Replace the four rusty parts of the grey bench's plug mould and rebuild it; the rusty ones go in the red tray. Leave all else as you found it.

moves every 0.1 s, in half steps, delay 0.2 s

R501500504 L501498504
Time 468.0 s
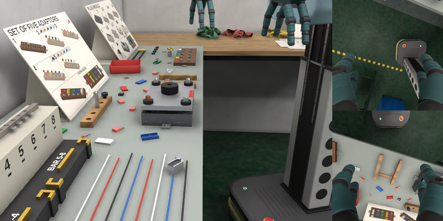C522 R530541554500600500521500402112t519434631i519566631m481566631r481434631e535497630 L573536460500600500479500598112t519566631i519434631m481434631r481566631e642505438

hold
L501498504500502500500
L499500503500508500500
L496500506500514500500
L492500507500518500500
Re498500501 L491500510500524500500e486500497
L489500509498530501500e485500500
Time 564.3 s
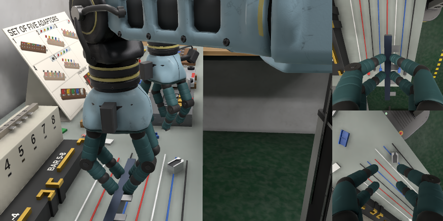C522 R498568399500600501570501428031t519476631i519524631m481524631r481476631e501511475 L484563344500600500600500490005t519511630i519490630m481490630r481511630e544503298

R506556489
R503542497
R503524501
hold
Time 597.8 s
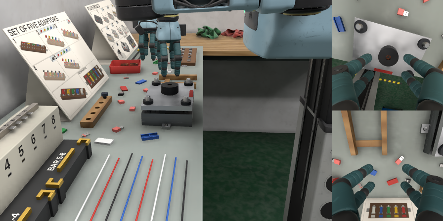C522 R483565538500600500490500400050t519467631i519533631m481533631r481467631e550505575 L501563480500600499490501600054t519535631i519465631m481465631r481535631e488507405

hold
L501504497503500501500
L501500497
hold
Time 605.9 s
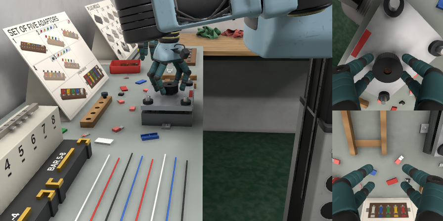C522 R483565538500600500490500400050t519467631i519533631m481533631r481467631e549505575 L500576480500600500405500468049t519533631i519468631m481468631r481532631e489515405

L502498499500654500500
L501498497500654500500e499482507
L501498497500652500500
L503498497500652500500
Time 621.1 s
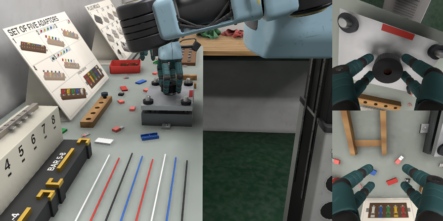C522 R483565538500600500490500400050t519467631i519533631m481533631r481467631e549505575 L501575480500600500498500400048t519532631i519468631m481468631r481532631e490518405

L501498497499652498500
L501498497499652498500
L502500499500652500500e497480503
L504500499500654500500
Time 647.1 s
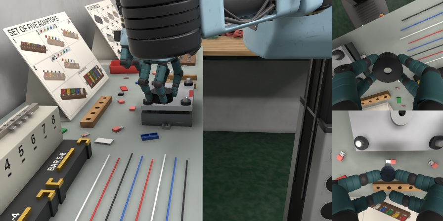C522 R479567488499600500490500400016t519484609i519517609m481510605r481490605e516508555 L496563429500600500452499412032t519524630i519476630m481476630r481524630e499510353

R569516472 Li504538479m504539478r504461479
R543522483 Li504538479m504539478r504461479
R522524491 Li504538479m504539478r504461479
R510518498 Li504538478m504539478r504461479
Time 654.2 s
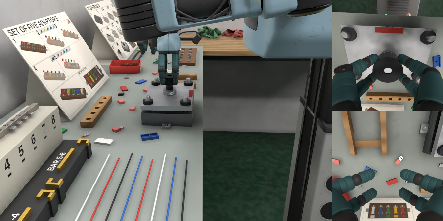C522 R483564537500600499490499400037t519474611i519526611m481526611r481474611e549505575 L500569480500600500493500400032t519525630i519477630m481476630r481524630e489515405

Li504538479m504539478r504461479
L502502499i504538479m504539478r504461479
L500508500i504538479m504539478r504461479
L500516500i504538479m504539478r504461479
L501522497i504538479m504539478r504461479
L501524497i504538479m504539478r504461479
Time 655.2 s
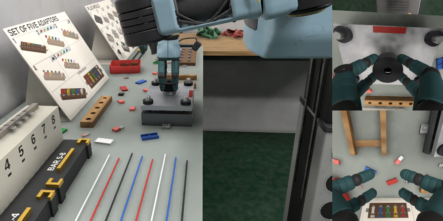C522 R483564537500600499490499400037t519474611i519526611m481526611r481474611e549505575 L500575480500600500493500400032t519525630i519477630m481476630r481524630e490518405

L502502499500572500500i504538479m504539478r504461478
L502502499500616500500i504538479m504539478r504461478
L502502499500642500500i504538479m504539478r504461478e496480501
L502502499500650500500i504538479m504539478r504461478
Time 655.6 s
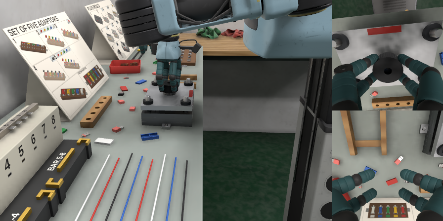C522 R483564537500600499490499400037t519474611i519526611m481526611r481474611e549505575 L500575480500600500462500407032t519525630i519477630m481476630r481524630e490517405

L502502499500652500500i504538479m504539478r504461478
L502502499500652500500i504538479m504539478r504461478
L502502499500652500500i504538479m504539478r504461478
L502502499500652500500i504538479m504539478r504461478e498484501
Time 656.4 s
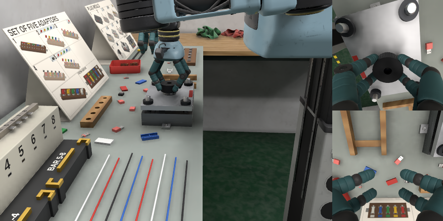C522 R483564537500600499490499400037t519474611i519526611m481526611r481474611e549504575 L500575480500600500415500553032t519525630i519477630m481476630r481524630e489511406

L502502499499652498500i504538479m504539478r504461479
L502502499499626498500t499488497i502521492m502522492r502478492e499488503
L502502499500580500500t500501500i500499500m500501500r500499500
L502502499500536500500t500502500i500498500m500498500r500502500
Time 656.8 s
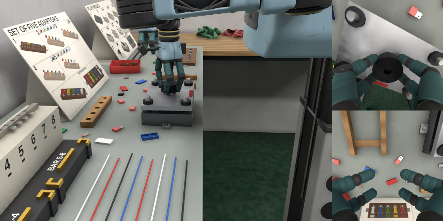C522 R483564537500600499490499400037t519474611i519526611m481526611r481474611e549504575 L500575480500600500485500599032t519525630i519476630m481476630r481524630e489510406

Lt500504500i500496500m500496500r500504500
Lt500504500m500497500r500504500
Li500498500
hold
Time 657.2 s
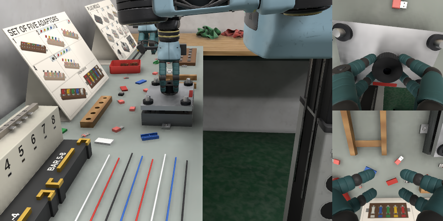C522 R483564538500600499490499400037t519474611i519526611m481526611r481474611e549505575 L500576480500600500501500600040t519528630i519472630m481472630r481528630e489509406

hold
L503498497500474500500t500501500i500499500m500499500r500501500
L503498497500426500500i500498501m500498501r500502501
L503498497501382502500t500502501i500497501
L502500499501358502500m500498501r500502501
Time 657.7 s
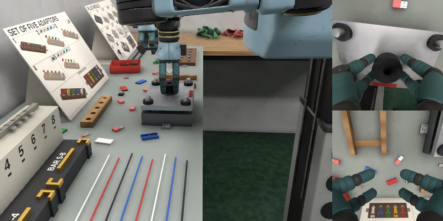C522 R483564537500600499490499400037t519474611i519526611m481526611r481474611e549505575 L500576480500600500493501600043t519530630i519471630m481471630r481529630e489509406

L502500499501350502500e501510497
L501500497500348500500m500499500r500501500
L501498497500348500500
L501498497500348500500
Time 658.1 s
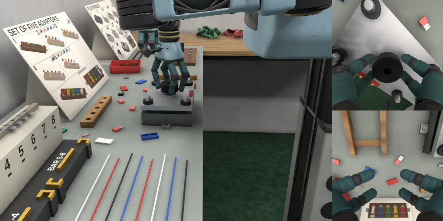C522 R483564537500600499490499400037t519474611i519526611m481526611r481474611e549505575 L500576480500600500424500565047t519532631i519469631m481469631r481531631e489511405

L502498499501346502500e501510497
L503500497501346502500
L503500497501346502500
L501500497500348500500
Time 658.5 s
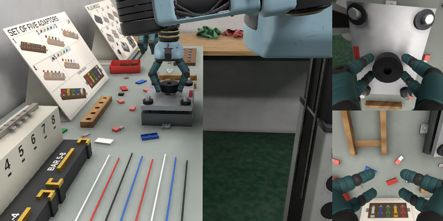C522 R483565537500600499490499400037t519474611i519526611m481526611r481474611e549505575 L500576480500600500402500481047t519532631i519468631m481468631r481532631e489514405

L502498499500348500500
L502500499500348500500e503514503
L502500499501348502500
L501500497501348502500
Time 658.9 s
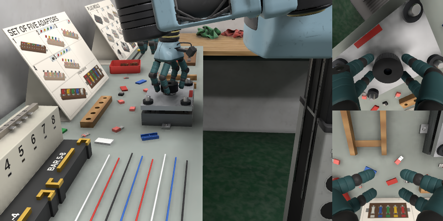C522 R483564537500600499490499400037t519474611i519526611m481526611r481474611e549505575 L500576480500600499452500412047t519532631i519468631m481468631r481532631e490517405

L503498497501346502500
L501498497501346502500
L503500497501346502500
L501500497501348502500e506522500
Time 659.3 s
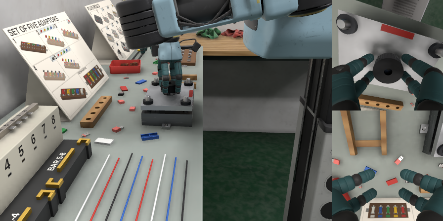C522 R483564537500600499490499400037t519474611i519526611m481526611r481474611e549505575 L500576480500600499538499408047t519532631i519468631m481468631r481532631e490520405

L503500497503348501500
L501498497503348501500
L503498497501348502500
L502498499501348502500e510524504
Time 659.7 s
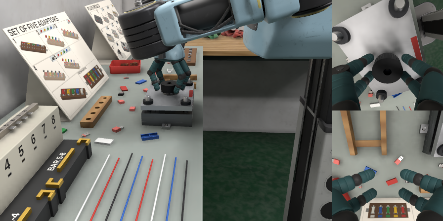C522 R483564537500600499490499400037t519474611i519526611m481526611r481474611e549505575 L500576480500600500596500472047t519532631i519468631m481468631r481532631e492525405

L502500499500348500500
L502500499501346502500
L501500497500374500500
L503498497501420502500
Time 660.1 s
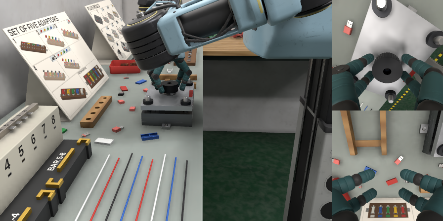C522 R483564537500600499490499400037t519474611i519526611m481526611r481474611e549505575 L500576481500600500583500556047t519532631i519468631m481468631r481532631e494529405

hold
hold
hold
hold
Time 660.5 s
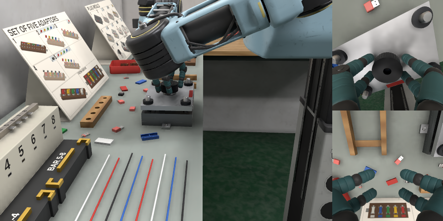C522 R483564537500600499490499400037t519474611i519526611m481526611r481474611e549505575 L500575480500600500549500587047t519532631i519468631m481468631r481532631e495532405

Lt500499500i500501500m500501500r500499500
Lt500495499i500507499m500508499r500492499
Lt500495500i500504500m500505500r500495500
L502498499t500495500i500505500m500505500r500495500
Lt500496500i500500501m500504500r500495500
Lt500495500i500499500m500499500
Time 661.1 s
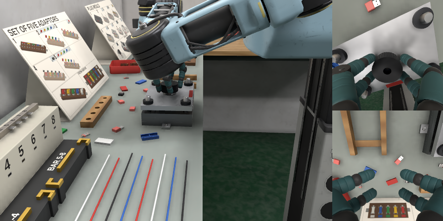C522 R483564537500600499490499400037t519474611i519526611m481526611r481474611e549505575 L500576480500600500549500587040t519528631i519472631m481473631r481527631e495532405

Lt500493499i500511498m500511498r500489498
Lt500484494i500528490m500527490r500475490
Lt500476490i500540481m500540481r500464482
Lt500478491i500537483m500537482r500466483
L501498497500508500500i500535484m500535483r500467484
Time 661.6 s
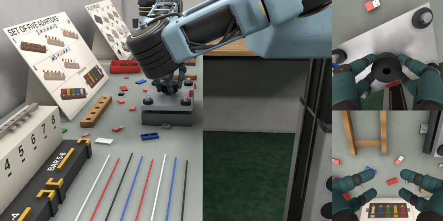C522 R483564537500600499490499400037t519474611i519526611m481526611r481474611e549505575 L501576480500600500549500587033t519523630i519474631m481475631r481523631e495532405

L501498497500548500500i500536483m500536482r500466483
L501498497500596500500
L501498497500632500500e484466498
L499498498499646498500i500535484m500535484r500467484
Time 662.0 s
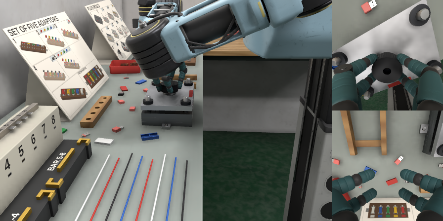C522 R483564537500600499490499400037t519474611i519526611m481526611r481474611e549505575 L501576480500600500567501574032t520523630i519475630m481476631r481523631e494531405

L500498500499650498500
L500498500499650498500
L500498500502650499500t499480492i500534484m500533484
L502498499500650500500e491470499
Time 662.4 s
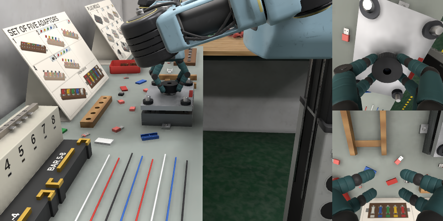C522 R483564537500600499490499400037t519474611i519526611m481526611r481474611e549505575 L500576480500600499600500497032t520523630i519475630m481476631r481523631e492525405

L502498499500650500500
L502498499499650498500
L502498499499652498500
L502498499499652498500i500535484m500534484
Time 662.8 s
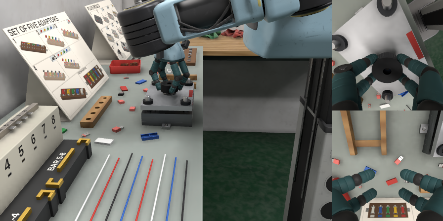C522 R483564537500600499490499400037t519474611i519526611m481526611r481474611e549505575 L500576480499600500562500422032t519523630i519475630m481476630r481523631e491521405

L502498499500652500500e494474507
L504498499500650500500
L504498499500650500500
L504498499497650499500
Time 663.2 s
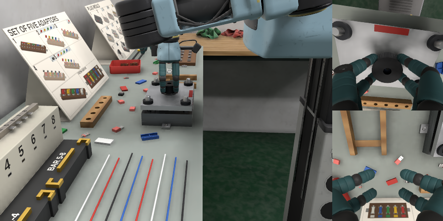C522 R483565537500600499490499400037t519474611i519526611m481526611r481474611e549505575 L500576480500600500479500402032t519523630i519475630m481476630r481523631e489517405

L504498499498652501500
L504498499498652501500
L504498499500650500500e498480505
L501496497500650500500t499478491m500535483r500466482
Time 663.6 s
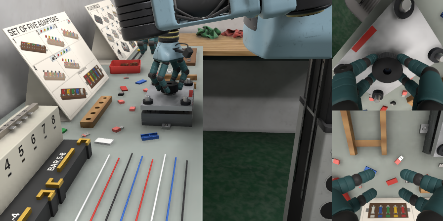C522 R483564537500600499490499400037t519474611i519526611m481526611r481474611e550505575 L500576480500600500412500453032t519523630i519475630m481476630r481523631e489515405

L501496497500650500500
L501496497498652501500
L501496497498652501500
L501496497500650500500
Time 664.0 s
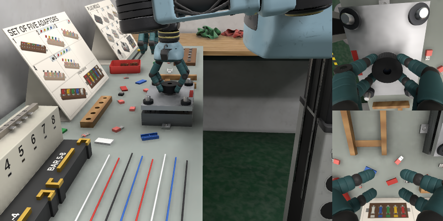C522 R483565538500600499490499400037t519474611i519526611m481526611r481474611e549505575 L500576481500600500407500538032t519523630i519475630m481476630r481523631e489512405

L501496497500650500500i500536483r500465483e499484503
L501496497500642500500t499483494i500528489m500528489r500473489
L501496497500602500500t500494498i500510497m500510497r500490497
L501496497500556500500t500501500i500499500m500499500r500501500
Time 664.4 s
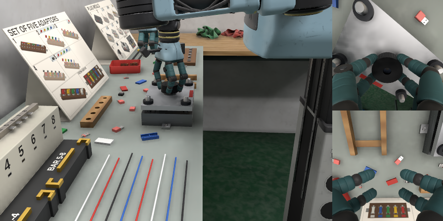C522 R483564537500600499490499400037t519474611i519526611m481526611r481474611e549505575 L501576481500600500469500595032t519523630i519475630m481476630r481523631e489510406

Lt500503500i500497500m500497500r500503500
Lt500505500i500495500m500495500r500505500
Lt499507500i500494500m500494500r500507500
Lt499506501m500494500r500507500
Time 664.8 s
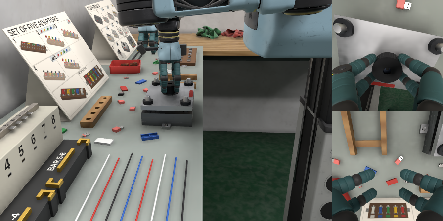C522 R483564537500600499490499400037t519474611i519526611m481526611r481474611e549505575 L500576480500600500493500600039t519527630i519472631m481472631r481527631e489509406

Lt499503501i500498500m500497500r500504500
L501500497500492500500
L501500497500450500500
L501500497501402502500
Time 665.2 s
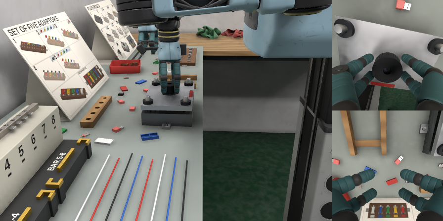C522 R483565537500600499490499400037t519474611i519526611m481526611r481474611e549505575 L500576480500600500492500600048t518532631i519468631m481468631r481532631e489509406

L502500499501368502500e501506502
L504498499501354502500
L503498497500348500500
L503498497500346500500
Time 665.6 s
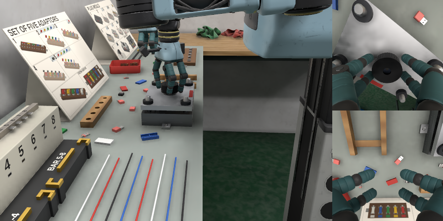C522 R483565537500600499490499400037t519474611i519526611m481526611r481474611e549505575 L500576481500600500434500575048t518532631i519468631m481468631r481532631e489511406

L501500497500346500500
L501500497501348502500
L501498497501348502500e502510499
L501500497501348502500
